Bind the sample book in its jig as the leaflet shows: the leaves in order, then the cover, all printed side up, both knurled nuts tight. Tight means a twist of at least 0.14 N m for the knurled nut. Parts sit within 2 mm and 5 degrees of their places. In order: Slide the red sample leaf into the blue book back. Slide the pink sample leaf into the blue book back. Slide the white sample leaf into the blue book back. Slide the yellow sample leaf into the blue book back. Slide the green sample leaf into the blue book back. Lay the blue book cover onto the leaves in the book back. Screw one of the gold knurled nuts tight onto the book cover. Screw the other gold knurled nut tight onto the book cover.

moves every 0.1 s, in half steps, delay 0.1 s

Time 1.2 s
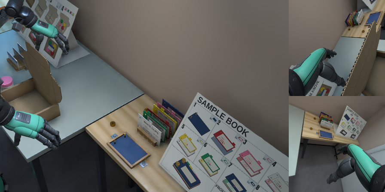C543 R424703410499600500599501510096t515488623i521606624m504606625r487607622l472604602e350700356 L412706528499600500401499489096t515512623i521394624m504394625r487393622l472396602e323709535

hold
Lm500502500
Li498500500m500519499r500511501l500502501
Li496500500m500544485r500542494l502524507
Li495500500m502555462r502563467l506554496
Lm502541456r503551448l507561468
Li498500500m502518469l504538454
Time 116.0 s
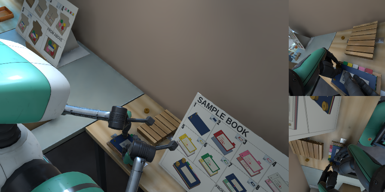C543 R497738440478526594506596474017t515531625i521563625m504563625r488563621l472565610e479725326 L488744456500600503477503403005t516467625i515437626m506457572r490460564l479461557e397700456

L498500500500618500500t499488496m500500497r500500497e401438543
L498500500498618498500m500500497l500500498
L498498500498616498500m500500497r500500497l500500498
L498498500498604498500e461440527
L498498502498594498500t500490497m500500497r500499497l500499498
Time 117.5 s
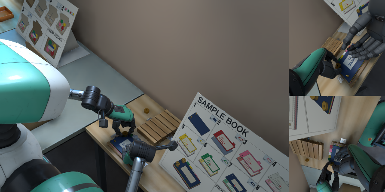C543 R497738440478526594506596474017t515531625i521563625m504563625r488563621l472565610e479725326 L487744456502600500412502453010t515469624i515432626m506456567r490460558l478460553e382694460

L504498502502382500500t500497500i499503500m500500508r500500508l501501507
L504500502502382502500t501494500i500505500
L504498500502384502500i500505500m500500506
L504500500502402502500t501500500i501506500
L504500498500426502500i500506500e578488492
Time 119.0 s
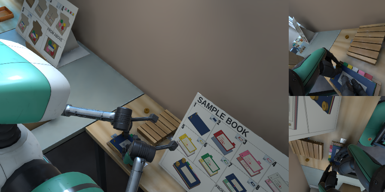C543 R497738440478526594506597475016t515531625i521563625m504562625r488563621l472565610e479725326 L488744456500600503498503400006t516468625i515437626m507456568r491459560l479460554e403702453

L496502500500614500500t499490497i501508498m500499498l500499499
L496500500500618500500t498489497i501509498m500499497r499499498l500499498e401438545
L496500502500620500500t499488496i502510497r500499498
Rm500505502 L496502502500618500500t499488496i502511496m500500498r500499498l500499498
L498500502500606498500r500499498e457436525
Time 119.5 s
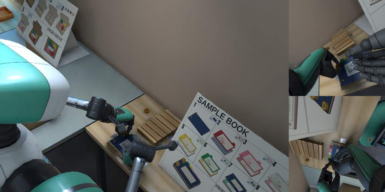C543 R497738440478526594506597475017t515531625i521563625m504562625r488563621l472565610e479725326 L488744456502600502421503439006t516467625i515437626m507455564r490458558l478459552e385690462

L498500504498594498500m500500499
Rm499504501 L498500504498584498500t499489497r500499499
Rm499504500 L500500504498574498500
L502498504498554498500t499492498i501508498
Rm500504500 L502498504498510498500t500498499i500502499
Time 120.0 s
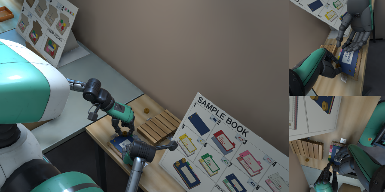C543 R497738440478526594506596475017t515531625i521563625m504564626r488563621l472565610e479725325 L487744456503600500401503514005t516466624i516437625m507455563r490457556l478458551e380679467

L502500502500466498500t501500500i500499500
L502500498500434500500t500501500i500499500e484528486
L502500498500418500500t500502500i500499500e489562472
L502500500500404500500t500503500i500498500e503580462
L502500502502392500500i500497500
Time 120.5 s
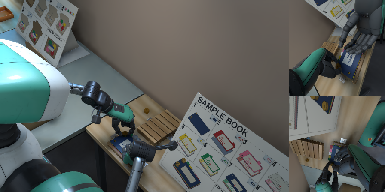C543 R497738440478526594506596475017t515531625i521563625m504563625r488563621l472565610e479725326 L487744456503600500403503478009t516468624i515434625m507455563r490457556l478458551e379688463

L504498502502384498500
L504500500502382498500t500503500i500499500m500501504r500501502l500502502
Rm500504500 L504500500500382500500t499495500i500504500m500501511r500503510l501503508e601564453
L504500498500382502500
Rm500504501 L504500498500394504500i500504500
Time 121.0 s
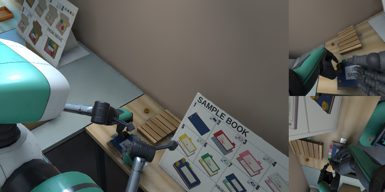C543 R497738440478526594507596475017t515531625i521563625m504563625r488563621l472565610e479726326 L488744457503600503467504406010t515470625i515434625m507457570r490460562l479461556e398705452

L504500496500416504500t501500499i500505500l500500502e587508469
L502500498e548472513
L500500500502508502500t501495499i500503499e501462536
L498502500500556502500t501490498i501507498m500500498r500500498l500500499
L498500498500592502500t501486497i501509497m500500497r500500497l501500497
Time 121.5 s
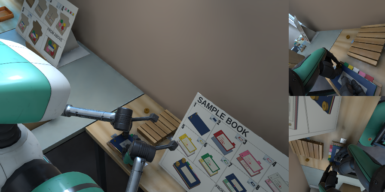C543 R497738440478526594506596474017t515531625i521563625m504563625r488563621l472565610e479725326 L488744456500600504504504400007t515469624i515436626m507456574r490460566l479461560e405702453

L496500500500612502500i502511497
L496500500500618500500m500500497r500500497l501499497
L498500500500618500500i502511496m500500497r500500497l501499497
Rm500503500 L498500500500620500500m500500497
L498500500498612500500m500500497r500500497l500500498
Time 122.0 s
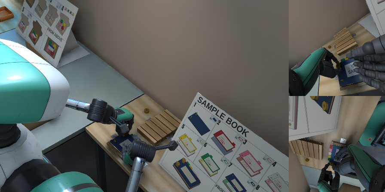C543 R497738440478526594506596474017t515531625i521563625m504563625r488563621l472565610e479725326 L488744456502600503420504440005t515466624i515436625m507456569r490460561l479460555e382689463

L498500500498600498500
L498500500498588498500i502511497m500500497r500499497l500500498
L500498500498578498500
Rm500504501 L500498500498566498500t501491497i501510497m500500498
L502498500498528498500t501496499i500505499m499500500r500501500e508488506
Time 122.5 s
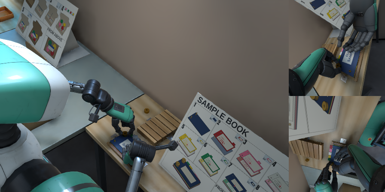C543 R497738440478526594506596474016t515531625i521563625m504562625r488563621l472565610e479725326 L487744456503600500401503510005t514466624i516435625m507456565r490459558l479460553e379681466

L502500500498482498500t501500500i500499500m500500502r500501501l500500501
L502500498500444500500t500501500m500500502e486518490
L502500496500424500500t500501500i500498500e485554474
L504500498500410500500t500502500i500498500e497580460
Rm499505501 L504500502500396500500t501502500i500497500
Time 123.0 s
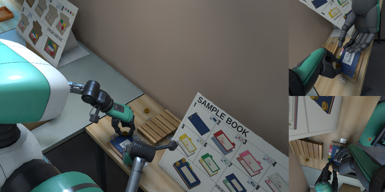C543 R497738440478526594506596474017t515531625i521563625m504562625r488563621l472565610e479725326 L487744456504600500401504485008t514468624i515434625m507456567r490460559l479460553e378688463

L504498502502386498500t501502500i500499500
L504498502504380498500t501502500i500502500
Rm500504501 L504498502502380500500t501496500m499500508r500500508l500501506
L502500502502380502500i500504500
L502498502502388502500t501497500i500504500l500500505e608544445
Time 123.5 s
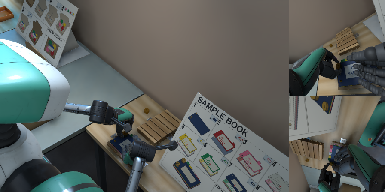C543 R497738440478526594507596474017t515531625i521563625m504563625r488563621l472565610e479725326 L488744456503600503459504409009t515469625i516434625m506457571r491461563l479461556e395706450

L502498500502412502500t501500499i500504500
L508494500502440500500i500505500e564534440
L504498502502460502500t501496499i500502499e541550411
L498502500500478502500t500490498i500505498m500500498r500499498l500500499
L494504500t501487497i501509497m500500497r500500497l501500497e507516468
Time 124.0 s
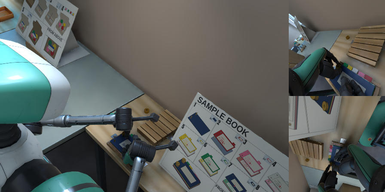C543 R497738440478527594506596474017t515531625i521563625m504563626r488563621l472565610e479725326 L488744456500600504518504402007t515468624i516437625m506456575r490460566l478461559e410715434

Li501511497
Lm500500497r500500497l501499497
Lt500489497m500500497r500500497l501500498
L498502500500510502500t500484495i502513495m500500497l500500498
L496502500500532502500t500482494i503515495m500500497r500500497l500500498
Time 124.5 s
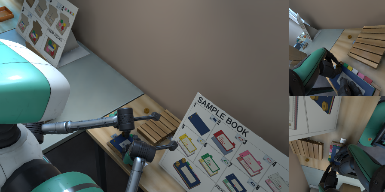C543 R497738440478526594506596474017t515531625i521563625m504563626r488563621l472565610e479725326 L488744456500600504519504402005t516467624i515438625m506456570r491460562l479460555e410716434

L494502502500560502500t500481493i503516494m500500497l500500498
L494502502500590500500t500484495i502513496m500500497r500500497l500499498
L494502502502596500500t499490497i500507498m500500497r499499498e404474555
L494506500500576500500t499497499i500501500m500500499r499498499l500499500
Rm500504500 L496508502500552500500t498496499i500502499r499498501
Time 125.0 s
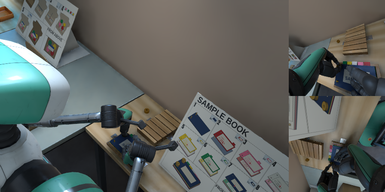C543 R497738440478526594506597475017t515531625i521563625m504563626r488563621l472565610e479725325 L488743456502600505458505409000t518461623i516442624m506455566r490460558l479459553e392712444

L496508502500542500500t498495499i500504499m500500501r500499501l500500501
L496508504500540502500t498494498i500505498
L498508504500538502500t499493498i501506498
L498508504500552502500t498492497i501507497r500500499
L496508504500582502500t499491497i502508497m500500499l500500499e447446544
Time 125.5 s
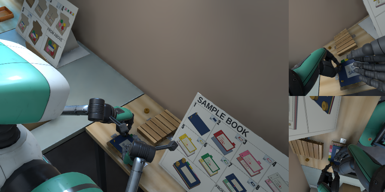C543 R497738440478526594506597475016t515531625i521563625m504562625r488563621l472565610e479725326 L488743456504600504429505430000t518461623i516442624m506455566r490458559l478459554e383707449

Rm500505501 L496508504500592500500t499490496i502509497r500499499e451436547
L498508506500572498500t500489495i502511496m500500498r500499499l500499499
L500508504500548498500t499487495i501512496r500499498
Rm500504502 L500508504500536500500
L500508504500534500500i502512495m500500498l500500499
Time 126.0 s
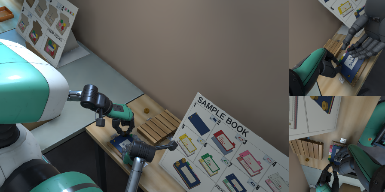C543 R497738440478526594507597475017t515531625i521563625m504563625r488563621l472565610e479725325 L487743456505600501402505482000t518462623i516443624m506455564r490457557l478458552e376696457

Rm500504501 L500508504500536500500
L500508504500536500500e504480516
L500508504500540502500e509478518
L500508504500548502500
L500508504500528500500t499489496i501509496m500500501
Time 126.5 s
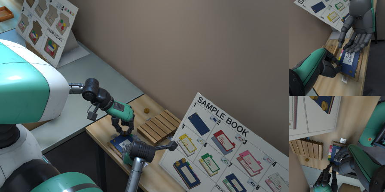C543 R497738440478526594507596475017t515531625i521563625m504563626r488563621l472565610e479725325 L487743456505600500401505511000t518461623i517443624m506455563r490457556l478459551e377692460

L500508504500486500500t498499499i500501499m500500502r500502503l501501503
L500508500500444500500t497509501i499492501m500501507r500502507l501503505e485526480
L502508500500414500500t497512502i498490502m500501510r500502508l501501504e489548464
Rm499503500 L502508500500396500500t497514502i498489502l500501503e505564454
L502506502502386500500t498514502i499495501m500500505
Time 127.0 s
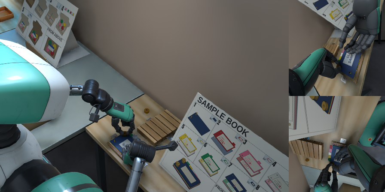C543 R497738440478526594506596475017t515531625i521563625m504563626r488563621l472565610e479725325 L487744456504600500402504481008t516468624i515434625m506457571r490460564l479461556e377698456

L504500502502382498500t500505500i500499500r500500502l500500502
L504496502502380498500t500499500i500501500
L502498500502380500500t500491500i500506500l501500502
Rm500504501 L502500500502382502500t500493500e612544437
L502500500502392502500t500494500i500506500
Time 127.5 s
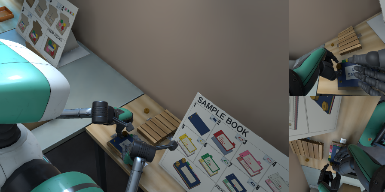C543 R497738440478526594507596474017t515531625i521563625m504562625r488563621l472565610e479725326 L487744456502600504465504406011t515472625i515434626m506457574r490460566l479461559e397714440

L504498500502414502500t500495500i500506500
L502498498502452502500t501500500
L500498500502502500500t502493498i501507498m500500499r500500499
Rm501504501 L498500500500550500500t503486496i502514495m500500497r500500497l500500498
L498500500500588502500t502488497i502511496e414482553
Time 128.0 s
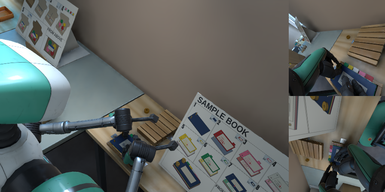C543 R497738440478526594506596474017t515531625i521563625m504563625r488563621l472565610e479725326 L488744456500600505505505400007t515469625i515438626m506457574r490460566l479461559e404716436

L498500500500610502500t501490497i502509497m500500497r500500497l501500497
Rm500504500 L498500498500616500500t499489496i502511496m500500497r500500497
L498500498500618498500t499488496i502513496m500500497r500500497l501499498e402440563
L500500498498618498500t499487496i502516495m500500497r500500497l500500498
L498498500498604500500t500485495i503518493m500500497r500500497l500500498
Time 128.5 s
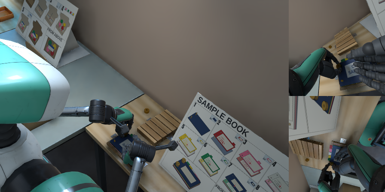C543 R497738440478526594506596474017t515531625i521563625m504562625r488563621l472565610e479725326 L487744456503600504421505439005t516467624i515438626m507456569r490460561l479460555e380704452

L500498500498572498500t501484494i504520492m500500497l500500498
L500498500498546498500m500500497r500499497l500499498
L500498500498534498500t501483494i503518493m500500497l500499498
Rm499505501 L500498500498534500500
L500498500498534500500m500499498r499499499l500499499
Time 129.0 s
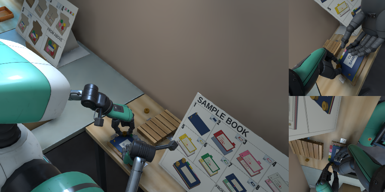C543 R497738440478526594506596474017t515531625i521563625m504562625r488563621l472565610e479726326 L487744456505600501401505488005t515468624i516439625m507456564r491459557l479460552e376696457

L500498500500532500500
L500498500500536500500
L500498500500546500500r500498499
L500498500498534500500t501490497i501510497r500499500
Rm500505501 L500498500498494500500t500499500i500501500r500501500
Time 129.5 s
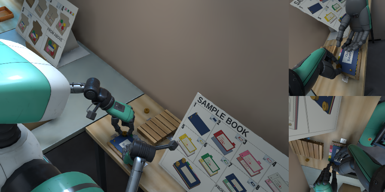C543 R497738440478526594507596474017t515531625i521563625m504563625r488563621l472565610e479725326 L487744456505600499403505522006t515468624i516439625m507455563r490458556l478459551e379693460

L502500498500452500500t500501500i500499500
L500500498500418500500t500501500i500499500r500501500e487538468
L502500498500400500500t501501500i500498500
Rm500504501 L502500500502386498500t501502500i500498500
L502498504502382498500t500503500i500497500
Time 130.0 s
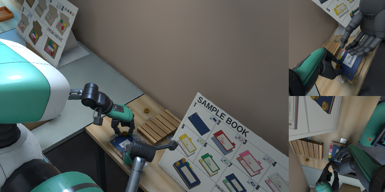C543 R497738440478526594507596474017t515531625i521563625m504563625r488563621l472565610e479725326 L487744456504600500403504476009t514470624i515436626m507455563r490459557l478459551e377699455

L502498504502380498500i500498500
Rm500504501 L502498502502380500500t500495500i500505500m499501511r500501510l501502508
L504500500502380502500t500495500
L504498500502386502500i500506500e614530439
L502498500502408502500t501499500
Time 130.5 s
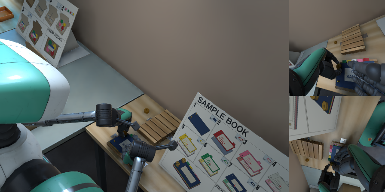C543 R497738440478526594507596474017t515531625i521563625m504563626r488563621l472565610e479725326 L488744456502600504480504402008t514470624i516438626m506457572r490460565l479461558e401716436

L500498500502434502500t502492498i501509497r500499499
L500498500502464502500t503485495i502516494m500500497r500500497l500500498
Lt503480493i503519492
Lr500500497l501500497
L500500500i503519493m500500497r500500497
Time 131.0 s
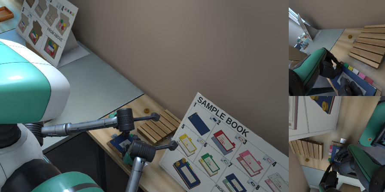C543 R497738440478526594506596474017t515531625i521563625m504563626r488563621l472565610e479725326 L488744456499600505519505402005t514468624i515439625m506456571r490460564l479461557e410717431

Rm500503500 Lr500500497l501500498
Lm500500497r500500497l500500498
hold
L500502500m500500497r500499497l500500498
hold
Rm500504501 Lm500500497r500499498l500499498
hold
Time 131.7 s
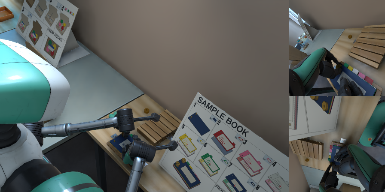C543 R497738440478526594506596474017t515531625i521563625m504563625r488563621l472565610e479725326 L488744456499600505519506402005t514468624i515439625m506456565r490459558l479460552e410717431

Lm500500497r499499498
Rm500504501 L498500500500516500500
L498502498500540500500m500499498r500499499l500499499
L498502500500570500500e427492540
L498502500500596500500
L498500500500590500500r499499499
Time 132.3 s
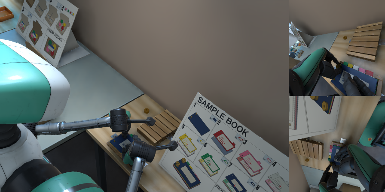C543 R497738440478526594506596474017t515531625i521563625m504563626r488563621l472565610e479725326 L487744456501600505485506401006t516467624i515439626m506455562r490458556l478459551e397715438

L498500498500566500500
L500500500498546500500t499483495
Rm500504500 L500500500498540500500
L498500500500540498500e465478527
L498502500500540498500
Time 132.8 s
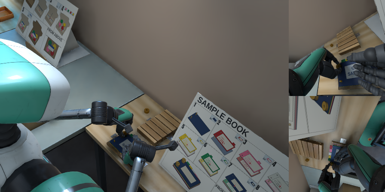C543 R497738440478526594506596474017t515531625i521563625m504562625r488563621l472565610e479725326 L487744456503600504437505422006t516467624i515439626m506455562r490458556l478459551e385710445

L498502500500560500500
L500502500498590502500
L498502500498608502500
L498502502498606500500
L498502502498594498500
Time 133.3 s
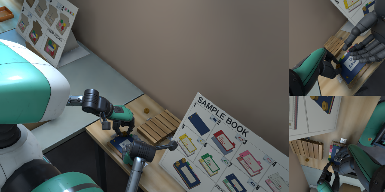C543 R497738440478526594506596474017t515531625i521563625m504563625r488563621l472565610e479726326 L487744456504600502402504480006t515467624i515438626m506455562r490458556l478459551e377698456

Rm500505501 L500500502498578498500
L500500502498546498500t500490497i502511496
L500500500498496500500t500499500i500501500
L500502498500450500500t500501500i500499500e486516484
L502502498500418500500t500501500i500499500e487542464
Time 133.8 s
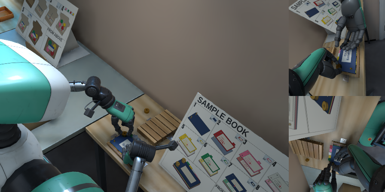C543 R497738440478526594506596474017t515531625i521563625m504563625r488563621l472565610e479726326 L487744456505600499401505515007t515468624i515437626m506455562r490458556l478459551e377695458

Rm499504502 L502502498500400500500t501502500i500499500
L502500502500388500500t500502500i499498500
L502498504502382500500t500505500i499496500m500500502r500502502l500501502
Rm500503500 L502498502502380498500i500496499m500501507r500502506l501502505
L502498500502380500500t501495500i501507499m500502512r500502510l501502508
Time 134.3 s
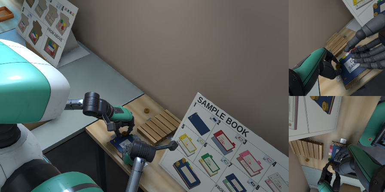C543 R497738440478526594507596474017t515531625i521563625m504564626r488563621l472565610e479725326 L487744456503600502427504432013t515472624i515433626m506455563r490459557l478459552e385711444

L504500500502380500500t501494500i501507500
L504498500502388502500t500494500i500505500
L502498500502408502500t500499500i500502500e595510453
Rm500504500 L502500500502442502500t501492497i501509497m500500499r500500499l500500499
L500500500502492502500t503485495i503516494m500500497r500500497l500500497
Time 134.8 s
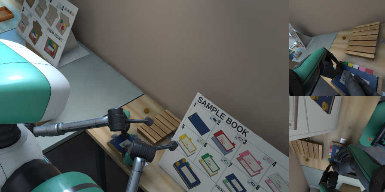C543 R497738440478526594506596474017t515531625i521563625m504563626r488563621l472565610e479725326 L487744456500600505509505401008t514469625i515437626m506457574r490460566l479461559e407718431

L500500500500542502500t504480493i503520492l501500497
L498498500500582500500i503519493m500500497r500500497
L498498500500606500500m500500497r500500497l501499498e398476561
L498498500500616500500t500482494m500500497l501500498
L500498498500618500500t499483494m500500497r500500497l500500498
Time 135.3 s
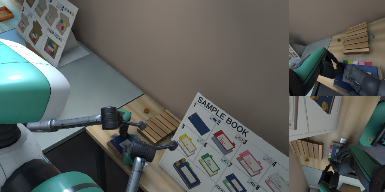C543 R497738440478526594506596474016t515531625i521563625m504562625r488563621l472565610e479725326 L487745456502600505456505410005t518467624i516438625m506457570r490460561l479460555e389714441

Rm500505501 L500498498500618500500t498483494m500500497r500499497l500500498
L500500498498616500500e438424566
L498498498496612498500m500500497r500499498l500499498
L498498500496604498500
Rm500504501 L500498500498588498500m500500497r500499498
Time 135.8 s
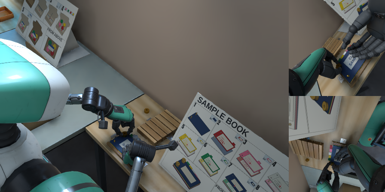C543 R497738440478526594506596474017t515531625i521563625m504563625r488563621l472565610e479725325 L487745456504600501401504489004t516466624i515438625m506456566r490459558l478460553e377697456

L500498500498566498500t499487496i502515495r500499499l500499499
L500498500498520498500t499495499i501506499m500499500l500499500
L500498498498472500500t499500500i500499500m500500502r500501501l500500501
L500500496500430500500t499501500i500499500l500501501e485538468
L502500498500404500500t500502500i500498500
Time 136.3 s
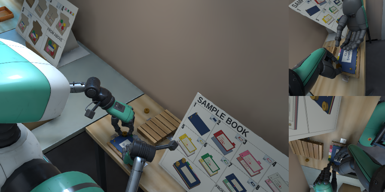C543 R497738440478527594506596474017t515531625i521563625m504563625r488563621l472565610e479725326 L487745456505600499401505515006t517467624i515437626m507456564r490459557l478459552e378695458

L502498500500388498500t500502500i500498500
L504498502500382498500t501503500i500497500
L504498502502380498500i500498499
L504498502502380500500t499499500i500503499m500500508r500500507l501501506
L502498502502380500500t498496500i500506500m500500509r500500508l501501507
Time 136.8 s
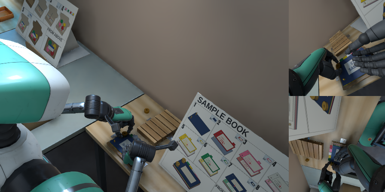C543 R497738440478526594506596474017t515531625i521563625m504563625r488563621l472565610e479725326 L487745456504600503436505424011t516471624i515433625m507456566r490460558l478460553e388714440

L502498502502380500500t499496500i500504500
L502498500502398502500t499501500i500505500
L502498500502422502500t501496499i501505499
L502498500502454502500t502489497i502512497m500500497r500500498l500500498
Lt502482494i503517493r500500497l501500497
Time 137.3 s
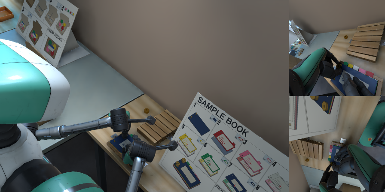C543 R497738440478526594506596474017t515531625i521563625m504563625r488563621l472565610e479725326 L487744456500600505514505401007t514469624i516437626m507456574r490460566l479461559e409719427

L500498500500494500500t503482494i503518493m500500497
Lt504482494i503519493m500500497r500500497l501499497
Rm499504501 L500498500500500500500m500500497r500500497
L500498500500518500500m500500497l500500498e482498517
L500498502500544500500m500500497r500500497l500500498
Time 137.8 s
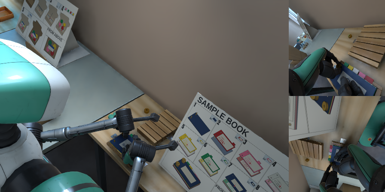C543 R497738440478526594506596474017t515531625i521563625m504563625r488563621l472565610e479725326 L487744456499600505518505402005t514467624i517438625m507456569r490460561l479460555e409719428

R500504500m500504501 L498500502500574500500
L498500500502598500500m500500497r500499497l500499498
L498498498502612500500e392468565
L500498498500618500500t497483494m500500497l500499498
Rm500503500 L500498498498620500500i502518493m500499498r500499499
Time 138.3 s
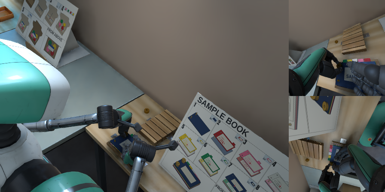C543 R497738440478527594507596474017t515531625i521563625m504564626r488563621l472565610e479725326 L487744456502600505445505416004t521466624i516438626m507456565r490459558l479459552e386713442

R500500500500500500500 L500500500500500500500
Lt493485495m500499499r499499499l500499499
hold
Rm500502500 Li504520493r499499499
Rm500501500
